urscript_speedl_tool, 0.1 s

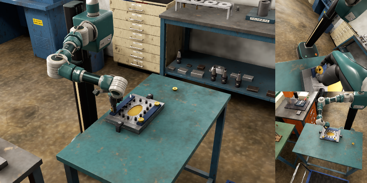R -146 935 1317, 0 100 0, -24 0 97, 10, tips 15 30 124, 17 65 125, 7 44 63, -10 41 56, -22 41 51. Base. Camera 993, -1 53 85, 100 3 0

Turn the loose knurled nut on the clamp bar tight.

speedl(in_tool([0.001, 0.006, -0.001, -0.04, -0.06, 2.18]), a=5)
rq_move(255)
set_thumb([0.000, 0.000, 0.000])
set_index([0.000, 0.000, 0.000])
set_middle([0.000, 0.000, 0.000])
set_ring([0.000, 0.000, 0.000])
set_little([0.000, 0.000, 0.000])
set_base([0.000, 0.000, 0.00])
